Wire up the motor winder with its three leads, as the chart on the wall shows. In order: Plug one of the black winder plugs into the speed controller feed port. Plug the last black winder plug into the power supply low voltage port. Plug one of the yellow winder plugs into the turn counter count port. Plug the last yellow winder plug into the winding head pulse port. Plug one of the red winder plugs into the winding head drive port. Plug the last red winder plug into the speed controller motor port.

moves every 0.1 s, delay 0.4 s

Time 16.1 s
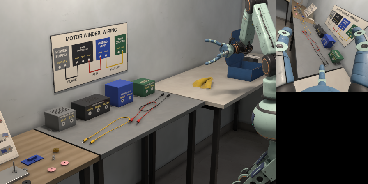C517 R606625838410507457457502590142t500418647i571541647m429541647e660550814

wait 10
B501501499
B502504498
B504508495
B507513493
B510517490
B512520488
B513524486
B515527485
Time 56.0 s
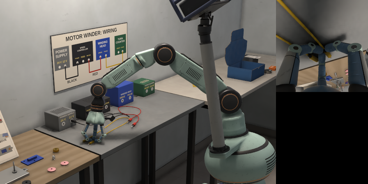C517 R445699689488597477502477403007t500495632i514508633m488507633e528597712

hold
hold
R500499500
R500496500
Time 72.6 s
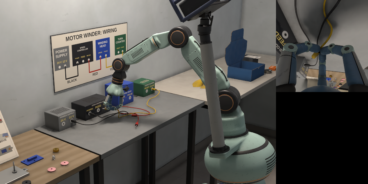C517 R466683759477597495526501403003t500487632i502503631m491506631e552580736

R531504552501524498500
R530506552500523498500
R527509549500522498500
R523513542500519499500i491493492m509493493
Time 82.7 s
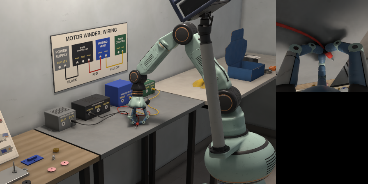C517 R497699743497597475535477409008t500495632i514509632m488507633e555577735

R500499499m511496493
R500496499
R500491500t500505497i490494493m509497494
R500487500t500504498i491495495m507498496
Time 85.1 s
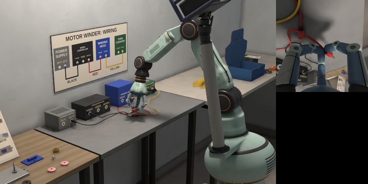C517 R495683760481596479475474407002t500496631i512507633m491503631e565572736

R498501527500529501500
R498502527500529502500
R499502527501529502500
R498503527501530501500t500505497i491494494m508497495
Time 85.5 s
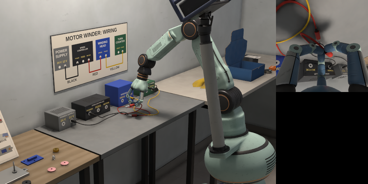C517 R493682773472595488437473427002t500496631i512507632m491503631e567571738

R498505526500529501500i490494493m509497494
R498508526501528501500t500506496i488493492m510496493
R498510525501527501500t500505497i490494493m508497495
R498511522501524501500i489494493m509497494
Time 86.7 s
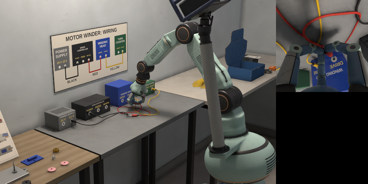C517 R491692802473594521406469516002t500496631i512507633m491503631e560578745

R495500506503498502500
R495501506
R495500505501499501500
R495500504
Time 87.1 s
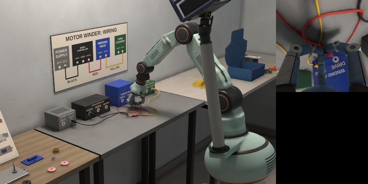C517 R491692802472593522407468517002t500496631i513507633m491503631e560579745

R496500503
R495500504501500502500
R494500505503500504500
R493500506505500506500
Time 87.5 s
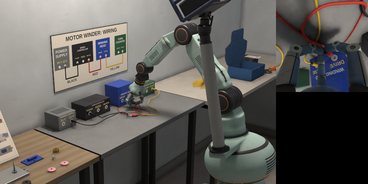C517 R488692805470593524407466515002t500496631i513507633m491503631e559580746

R491500506506500507500
R491499506505500507500m509497494
R490499507505500506500t500507496i488494492m510497493
R491499507504500505500t500507495i487494491m511496492
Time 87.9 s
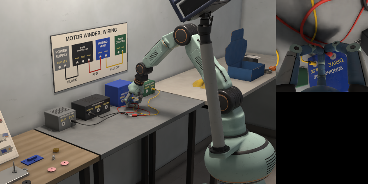C517 R486692807466590527409461513002t500496631i513507633m491503631e558580747

R490499507t500508495i485495491m512497492
R489499509501500502500
R490500508501500501500
R493499505
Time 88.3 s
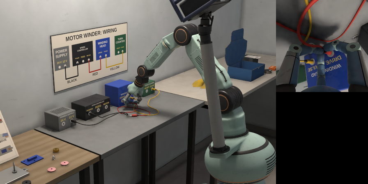C517 R483692809458585533412453510003t500495631i514504632m491501631e558581747

Ri485496491
hold
hold
R498499502t500506496i487496492m510498493
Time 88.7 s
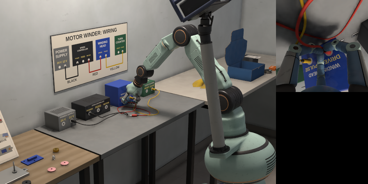C517 R481692810457584533413452510003t500495631i514504632m491501631e557582748

R501499499t500497499i495500496m501502497
R504498497t500486503i503505500m492508501
R507496494t500483502i506507500m489510501
R510491491t500484502i507507501m491509502
R512485489500499499500t500493500i505504501
R512482487501494497500t500499500i502501501
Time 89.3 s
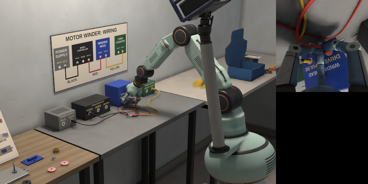C517 R481692810457584534413451510005t500493630i514505632m490502631e558581747

R512482484503488494500
R509487482506481490500
R506494482509476488500
R504498482510475489500
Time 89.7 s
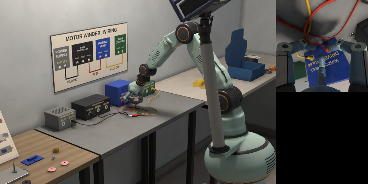C517 R486687806457584533412452508030t500476633i520512632m481511632e563575743

R504498482510475491500
R505499481509474492500
R504499481507473492500
R504500480505472492500
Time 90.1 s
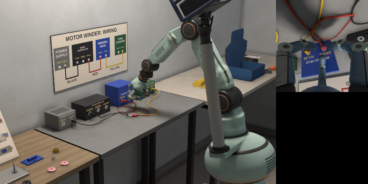C517 R490682798460586530409466476030t500477633i520511633m480512632e567571738

R504500480504471493500
R505499481503471493500
R505500481502471492500
R504500482502472492500
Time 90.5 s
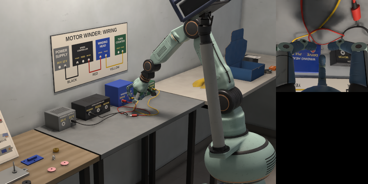C517 R492682789459588525424482438030t500477633i520511633m480512632e570569735

R504501482502472492500
R504501483502474492500
R504500486503478492500
R503500489502482494500
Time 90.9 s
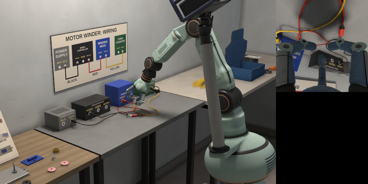C517 R494682780461592511456493410030t500477633i520511633m480512632e571568734

R502501492501486496500
R502501494501490496500
R501500495502492497500
R501500497501495498500
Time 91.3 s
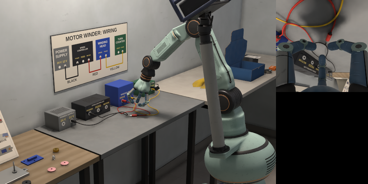C517 R496682773470595503491500400030t500477633i520511633m480512632e571568733

R501500499
hold
hold
R499506500500499501500
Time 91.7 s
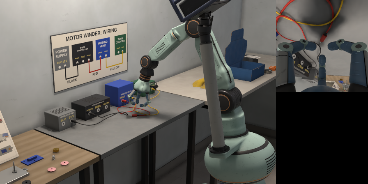C517 R497682771474597500506502400030t500477633i520511633m480512632e570568733

R499514499500497501500
R500521499500496500500
R500525500500495500500
R500523500500495500500
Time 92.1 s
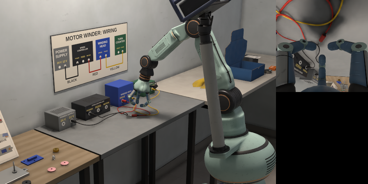C517 R497683770474597500507502400030t500477633i520511633m480512632e570569733

R499518499500496501500
R500513499
R500510500500499500500
R500508500
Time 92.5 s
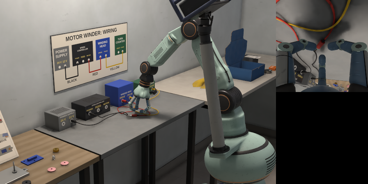C517 R497693770474597498514501401030t500477633i520511633m480512632e565572737

R500507500
R500504500
hold
hold
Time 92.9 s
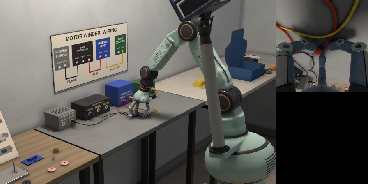C517 R497698770474596497516501401030t500477633i520511633m480512632e562574739

R499503500t500506500i498498502m504497500
R499504500
Rt500505500i498498502m504497500
Rt500504500i498498502m504497500
Rt500501500i498498502m502499500
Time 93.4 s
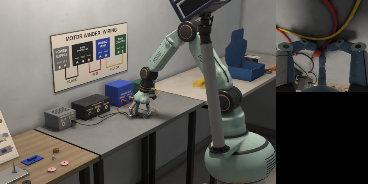C517 R497698770474597497516501401027t500478633i518511631m481511632e562574739

Rt500498500i498498502m499500500
Ri497498501
Ri497498501
Ri497498501
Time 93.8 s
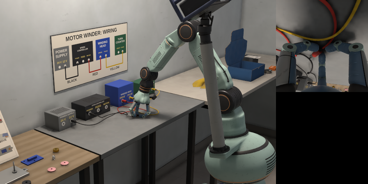C517 R497699770474597497516501401017t500484633i514508631m485509633e562574739

Ri497498501
Ri497498501
Ri497498501
Ri497498501
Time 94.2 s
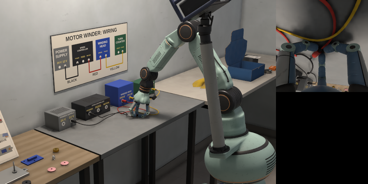C517 R497699770474597497516501401017t500481633i510506632m484509633e562575739

Ri497497501
Ri497497501
Ri496497501
R499502500t500501499i498498500m501500499
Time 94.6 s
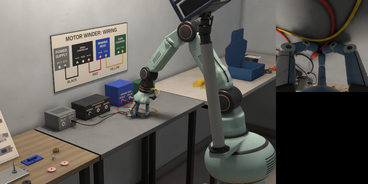C517 R497699770474597497516501401014t500481633i506504632m484509633e562575739

Rt500505498i497498497m506497497
R500499500t500509496i493496493m511494494
R502496500t500511494i490494490m513493492
R506493500t500508496i492494492m508495495
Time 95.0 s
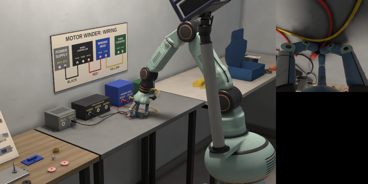C517 R497699770474597497516501401010t500482633i501501633m484509633e562575739

R509490501t500504498i495496496m504498498
R509486501t500503499i496497497m503499499
R508483501
R506484501
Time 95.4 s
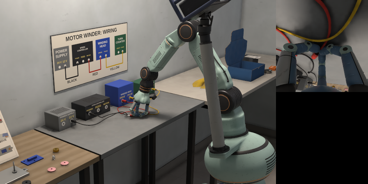C517 R498698770474596497516502401001t500487631i500501631m490506630e563574739

R504487500
R501492500
hold
hold
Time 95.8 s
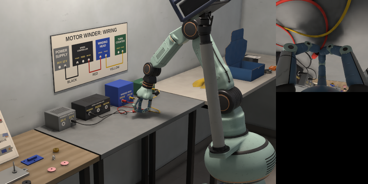C517 R501691771474596497516502401002t500486632i500501631m489506631e568570736

hold
hold
R496496500500503500500
R491491500500508501500
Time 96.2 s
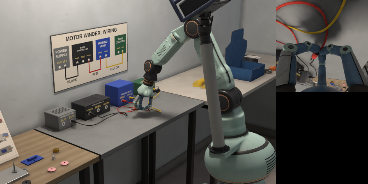C517 R502689771474596497516501401002t500486632i500501631m489506631e569569735

R484488500500513501500
R479488500500517502500
R473490500500521502500
R469492499500525503500
R467496499501527503500
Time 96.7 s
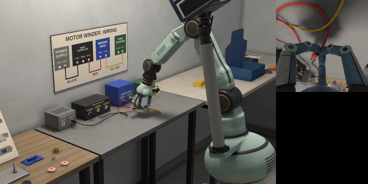C517 R499686771473596499508502400002t500486632i500501631m489506631e569569734

R467502500501527503500
R469507500501524503500
R473512500501522502500
R478516500501518502500
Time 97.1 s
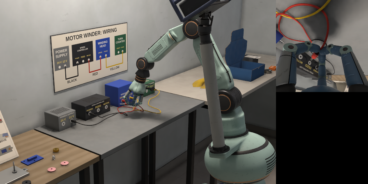C517 R486682771471595509474502403002t500486632i500501631m489506631e565571733

R483518500501514502500
R489516501501509501500
R494511501501505501500
R497506500
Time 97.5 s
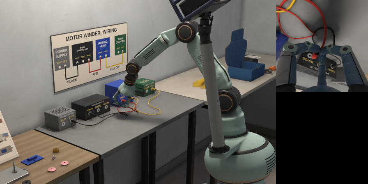C517 R474686771474594520443502418002t500486632i500501631m489506631e555577734

hold
hold
hold
R496500503
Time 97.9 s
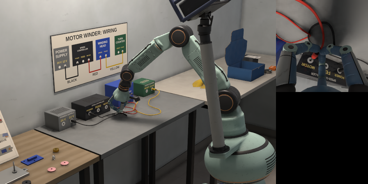C517 R469692771475594524434502425002t500486632i500501631m489506631e550580734

R492500506499501499500
R492501506
R495501505
R496499504
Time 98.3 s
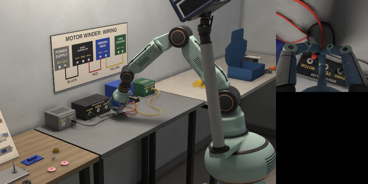C517 R468692772475594525434502425002t500486632i500501631m489506631e549581734

R495499504501500501500
R494500505503500503500
R494500505505500505500
R493500506507500507500
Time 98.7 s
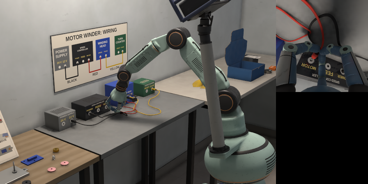C517 R466692774476594524433502426002t500486632i500501631m489506631e547583736

R491499507508500508500
R490499508508500507500t500503499i496497498m502498499
R491500507506500506500
R490499507504499505500i496496497m502498499
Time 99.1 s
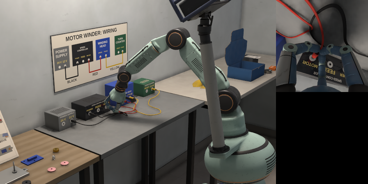C517 R463692776470590530433502426002t500486632i500501631m490507631e547583735

R490500508t500504498i495496496m503497498
R490500508t500505498i494495495m504497498
R491499507t500506497i493495494m505496497
R492499506i491495494m504496497
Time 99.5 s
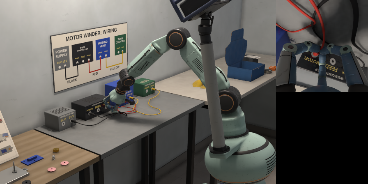C517 R460692779462584538433503426003t500486632i501502632m490507631e547583735

Rt500507496i490494493
Rt500508496i489494492m504495497
hold
R495500504t500508495i488494491m505495496
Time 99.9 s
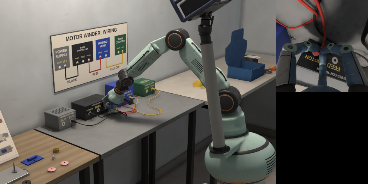C517 R458692780462584538433503426003t500485632i503501633m492507630e546584736

R497500502t500503497i496498495m499498498
R500500500t500493500i512507499m489504501
R503499498t500486501i522513500m482508503
R507497495t500484502i523513501m482509504
R510492492t500490501i515508501m490505502
R512487491
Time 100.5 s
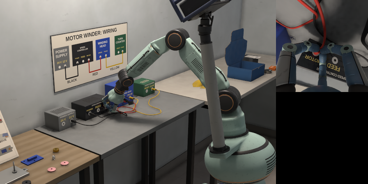C517 R458692780461584538433503426007t500484632i505503631m490507629e546584735

R517479493500501500500t500500499i502501500
R523472496500502500500
R532469502500504499500
R539469509500506499500
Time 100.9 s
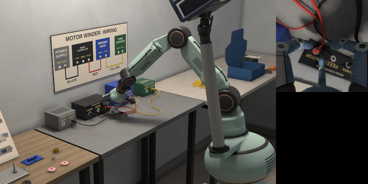C517 R462688777461584538433503426045t500469633i526515632m474515633e550580734

R539472512500506500500
R536475512500505499500
R529479510499505499500
R523483509499504499500
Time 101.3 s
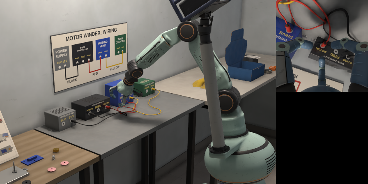C517 R476675778463584541429503430045t500469632i527515632m474515633e564570730

R516489506500503499500
R510493504
R505496502
hold
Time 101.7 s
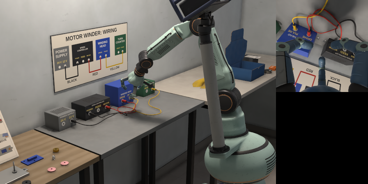C517 R489666783466584542424502435045t500469632i527515632m474515633e576565726

hold
hold
hold
hold
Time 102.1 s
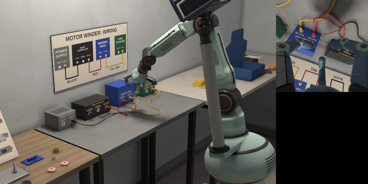C517 R492664784467584543423503436045t500469632i527515632m474515633e578564726

hold
hold
hold
hold
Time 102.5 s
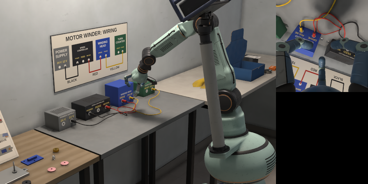C517 R492664784467584543423503436045t500469632i527515632m474515633e578564726

hold
hold
hold
hold
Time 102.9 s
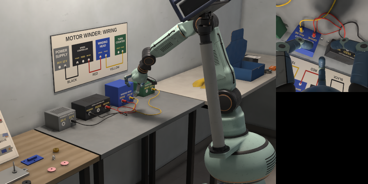C517 R492664784467584543423503436045t500469632i527515632m474515633e578564726

done
